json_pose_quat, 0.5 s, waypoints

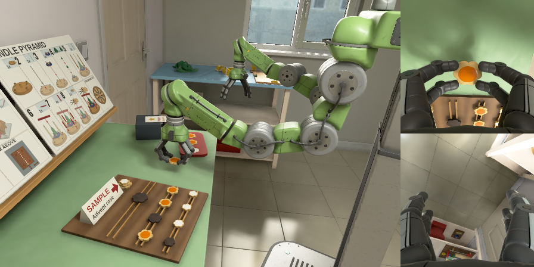R 594 -330 130, 0 0 -100, 60 80 0, 126, tips 18 -74 147, 18 74 147, -18 74 147, -18 -74 147. L 542 307 42, -1 0 -100, -96 -27 1, 28, tips 18 23 131, 18 -20 130, -18 -21 130, -18 22 131. Base. Camera 25 1065 566, 44 -80 -41, -86 -50 5
{"right": {"position": [0.594, -0.330, 0.130], "rotation": [0.001, 0.318, 0.948, 0.000], "gripper": 0.126, "thumb": [0.018, -0.074, 0.147], "index": [0.018, 0.074, 0.147], "middle": [-0.018, 0.074, 0.147], "ring": [-0.018, -0.074, 0.147]}, "left": {"position": [0.542, 0.307, 0.042], "rotation": [0.002, 0.797, -0.603, -0.002], "gripper": 0.028, "thumb": [0.018, 0.023, 0.131], "index": [0.018, -0.020, 0.130], "middle": [-0.018, -0.021, 0.130], "ring": [-0.018, 0.022, 0.131]}, "base": [0.000, 0.000, 0.000]}

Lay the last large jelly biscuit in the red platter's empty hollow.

{"left": {"position": [0.560, 0.178, 0.041], "rotation": [0.007, 0.796, -0.605, -0.001], "gripper": 0.013, "thumb": [0.018, 0.021, 0.130], "index": [0.018, -0.015, 0.128], "middle": [-0.018, -0.016, 0.128], "ring": [-0.018, 0.016, 0.128]}, "base": [0.000, 0.001, 0.000]}
